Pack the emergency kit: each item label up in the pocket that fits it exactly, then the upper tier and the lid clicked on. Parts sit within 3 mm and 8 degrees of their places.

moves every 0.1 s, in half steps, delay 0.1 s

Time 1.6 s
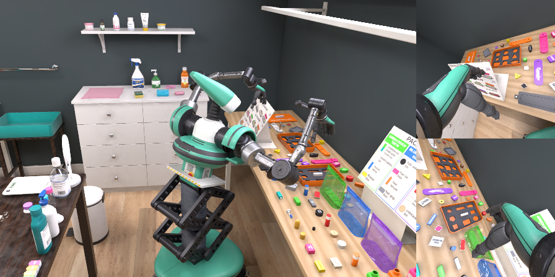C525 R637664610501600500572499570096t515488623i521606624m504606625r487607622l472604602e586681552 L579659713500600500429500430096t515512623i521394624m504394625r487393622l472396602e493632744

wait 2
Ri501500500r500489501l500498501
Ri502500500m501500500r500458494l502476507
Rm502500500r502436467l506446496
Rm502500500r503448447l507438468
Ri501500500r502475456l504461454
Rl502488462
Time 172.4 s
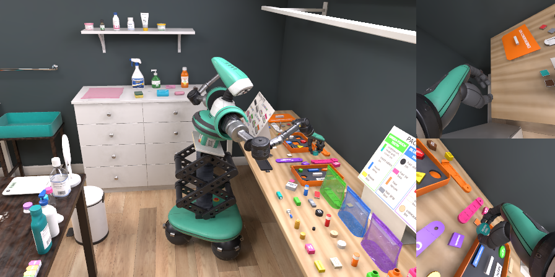C525 R661715678511599490591494540027t515525624i524566625m506568625r490543556l478541551e571684617 L565691883500600500413500450022t515471625i524435626m507434625r490460566l479461559e480692849

R519498618491430504500
R517498617489430502500
R518500615487432503500e580504579
R518500613487434503500e576496588
R519502609487436503500
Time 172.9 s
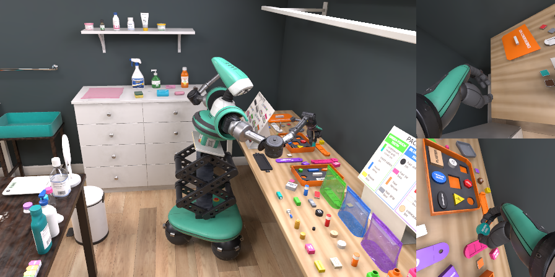C525 R666715707514598487552504585027t515525624i524566625m506568625r490543556l478541551e592688634 L565691883500600500413500450022t515471625i524435626m507434625r490460566l479461559e480692849

R515504598489440504500
R512512585491448504500
R509518564493462502500
R507532541494476501500
R504538519496488499500
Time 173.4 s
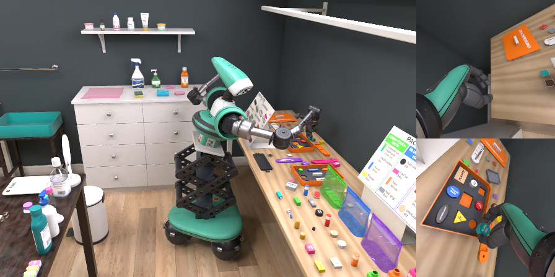C525 R670717731517597485507514599027t515525624i524566625m506568625r490543556l478541551e606688657 L565691883500600500413500450022t515471625i524435626m507434625r490460566l479461559e480692849

R501534506
R500522500t500510498i499495499m500495499l500501500
R500510498
hold
hold
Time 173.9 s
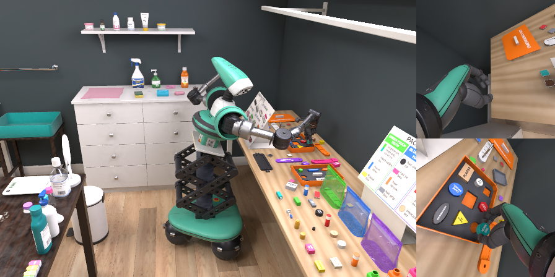C525 R670724733518597484501516599028t515525624i524566626m506568625r490543556l478542551e606690660 L565691883500600500413500450022t515471625i524435626m507434625r490460566l479461559e480692849

hold
R500504502
R499512504502498499500
R497520505
R497522503
R499522504
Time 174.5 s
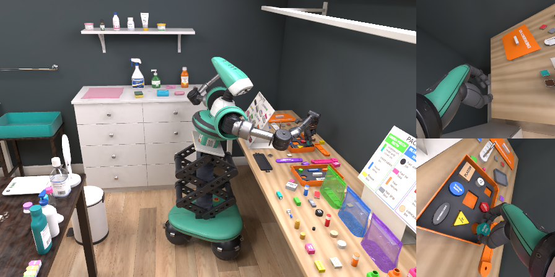C525 R670727734519597486501515599028t515525624i524566626m506568625r490543556l478542551e606692659 L565691883500600500413500450022t515471625i524435626m507434625r490460566l479461559e480692849

R500522502
R500518500
R498514500
R496508501e499496496
R493504504
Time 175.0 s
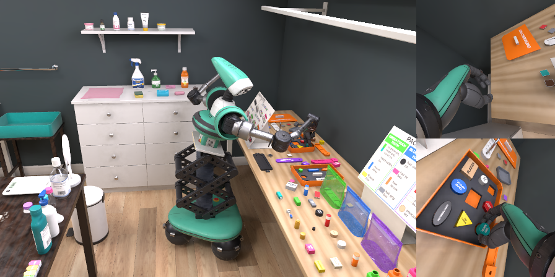C525 R670732734519597486501514599028t515525624i524566626m506568625r490543556l478542551e605694659 L565691883500600500413500450022t515471625i524435626m507434625r490460566l479461559e480692849

R498502501508502508500
R505504497516502518500
R510504494521502526500
R508504494521502526500t502512498m500494498
R505504497515502516500t502513497
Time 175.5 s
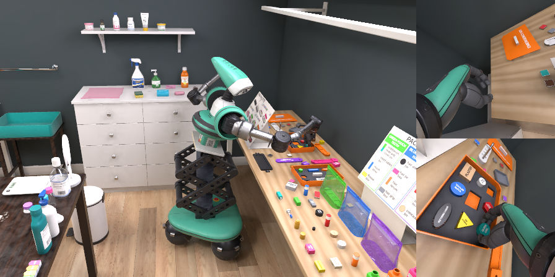C525 R670733734509599494501506600028t515524624i524566626m506568625r490543556l478542551e605695660 L565691883500600500413500450022t515471625i524435626m507434625r490460566l479461559e480692849

Rt502511498
hold
Rt501512498
Rt501511498
Rt500506499i500498499m500497499
Rt500501500i500501500m500501500
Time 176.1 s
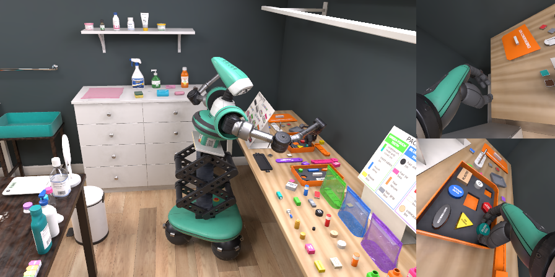C525 R670733734502600500501500600028t515524625i524565626m506568625r490543556l478542551e605696662 L565691883500600500413500450022t515471625i524435626m507434625r490460566l479461559e480692849

Rt500499500
Rt500499500i500502500m500502500
Rt500498500i500502500m500502500
Rt500497500i500503500m500503500
Rt500496500i500504500m500503500
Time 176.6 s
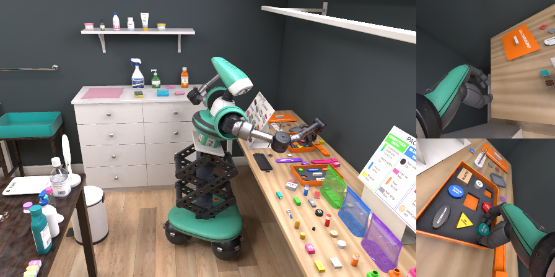C525 R670733734502600500501500600032t515522625i524568625m506570625r490543556l478542551e605696662 L565691883500600500413500450022t515471625i524435626m507434625r490460566l479461559e480692849

Rt500496500i500503500
Rt501497500
Rt501497499
R500488498
R500470498t500500499
